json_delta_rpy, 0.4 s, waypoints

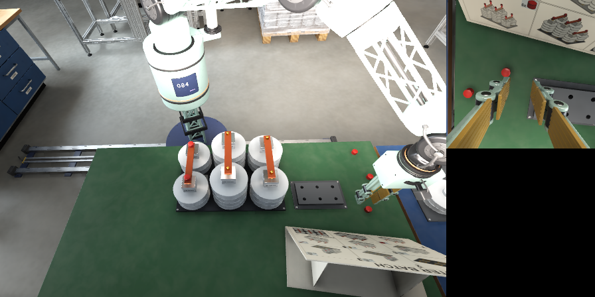R 941 459 90, -2 -2 -100, -34 -94 2, 42. Base. Camera 1078 -78 852, -56 14 -82, 32 94 -6

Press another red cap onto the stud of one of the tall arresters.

{"arm": {"position": {"x": 21.8, "y": 29.2, "z": -29.5}, "rotation": {"roll": 1.0, "pitch": -1.4, "yaw": 0.0}}, "base": {"forward": 0.0, "left": 0.1, "turn_left": 0.0}}
